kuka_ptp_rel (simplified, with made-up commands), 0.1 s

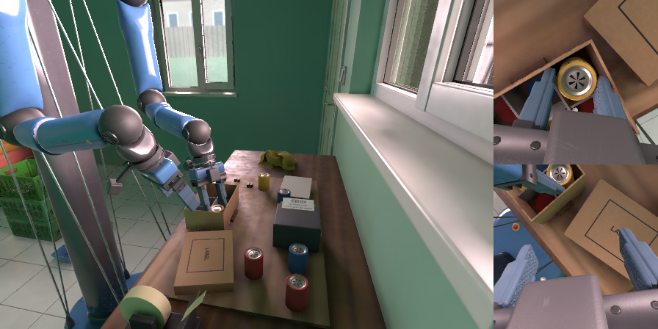R joints 12 -18 120 26 -92 -68, 370 -174 969, 24 40 -88, 86 -51 0, 94. L joints -38 0 88 1 -69 -2, 415 -52 875, 26 -22 -94, -65 -76 0, 46. Torso joints 830. Base. Camera 643 -684 1282, -19 90 -38, 98 20 -1

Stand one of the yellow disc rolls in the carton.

R: PTP_REL {A1 -0.20, A2 0.87, A3 -0.74, A4 -0.57, A5 0.04, A6 1.20}
R: GRIP(82.0)
L: PTP_REL {A1 0.02, A2 0.06, A3 0.24, A4 0.01, A5 -0.31, A6 -0.01}
L: GRIP(46.3)
